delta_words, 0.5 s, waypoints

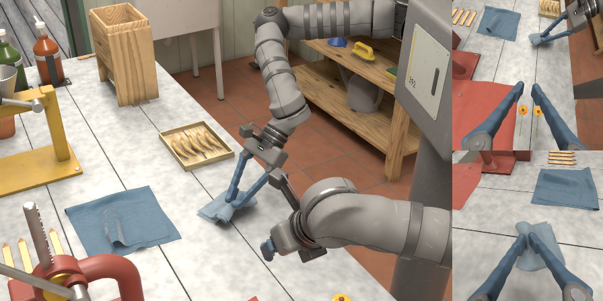R -4 795 988, -54 74 -41, -68 -9 73, 6. L 69 680 707, -27 79 55, 90 0 43, 18. Camera 1701, -2 55 83, 100 3 0

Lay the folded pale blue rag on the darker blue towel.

R right 1 up 71 near 18 tipaway 12 tipleft 11 close 5 L right 0
